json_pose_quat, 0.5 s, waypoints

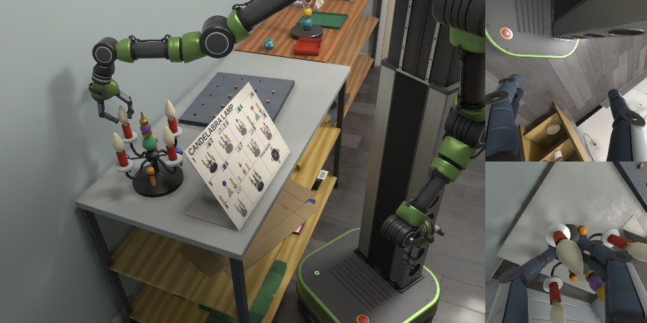R 657 -581 1014, -25 6 -97, -94 22 26, 31, tips 0 -24 145, 12 25 147, -12 23 147. L 20 222 665, -39 0 -92, -92 0 39, 126, tips 0 75 145, 12 -74 147, -12 -74 147. Base. Camera 943 753 1810, -38 -69 -62, -84 53 -7
{"right": {"position": [0.657, -0.581, 1.014], "rotation": [0.080, 0.618, -0.775, -0.102], "gripper": 0.031, "thumb": [0.000, -0.024, 0.145], "index": [0.012, 0.025, 0.147], "middle": [-0.012, 0.023, 0.147]}, "left": {"position": [0.020, 0.222, 0.665], "rotation": [0.141, 0.693, -0.692, -0.141], "gripper": 0.126, "thumb": [0.000, 0.075, 0.145], "index": [0.012, -0.074, 0.147], "middle": [-0.012, -0.074, 0.147]}, "base": [0.000, 0.000, 0.000]}

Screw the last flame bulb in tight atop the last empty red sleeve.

{"right": {"position": [0.655, -0.578, 1.014], "rotation": [0.122, 0.939, -0.319, -0.043], "gripper": 0.039, "thumb": [0.000, -0.028, 0.146], "index": [0.012, 0.028, 0.147], "middle": [-0.012, 0.027, 0.147]}}
